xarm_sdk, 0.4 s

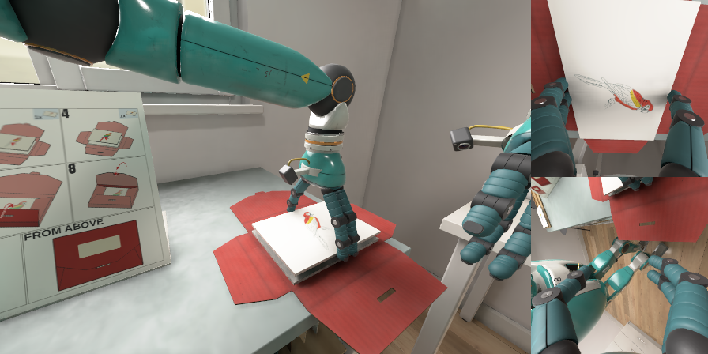R 341 -210 850, -30 62 -73, 31 -66 -68, 80, tips 0 -49 146, 12 48 147, -12 48 147. L 502 -94 758, 0 0 -100, 88 48 0, 126, tips 0 77 144, 12 -76 145, -12 -76 146. Base. Head 0 20. Camera 191 0 969, 94 0 -34, 0 -100 0
right.set_servo_cartesian([341.1, -209.7, 849.7, -136.9, 0.5, 25.3])
right.set_gripper_position(541)
right.move_thumb(0.0, -49.2, 145.6)
right.move_index(11.5, 47.8, 146.8)
right.move_middle(-11.5, 48.3, 146.9)
left.set_servo_cartesian([502.2, -93.8, 758.1, 179.9, 0.1, 118.9])
left.set_gripper_position(850)
left.move_thumb(0.0, 77.0, 144.3)
left.move_index(11.5, -76.3, 145.1)
left.move_middle(-11.5, -76.0, 145.5)
base.move(0.0, 0.0, 0.0)
head.move(0.1, 19.9)

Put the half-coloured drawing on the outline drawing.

right.set_gripper_position(543)
right.move_thumb(0.0, -49.0, 145.6)
right.move_index(11.5, 48.2, 146.8)
right.move_middle(-11.5, 48.7, 146.9)
left.set_servo_cartesian([501.9, -93.9, 748.3, 179.8, 0.1, 118.5])
left.set_gripper_position(818)
left.move_thumb(0.0, 71.5, 146.3)
left.move_index(11.5, -72.8, 146.6)
left.move_middle(-11.5, -70.5, 147.5)
base.move(0.0, 0.1, 0.0)
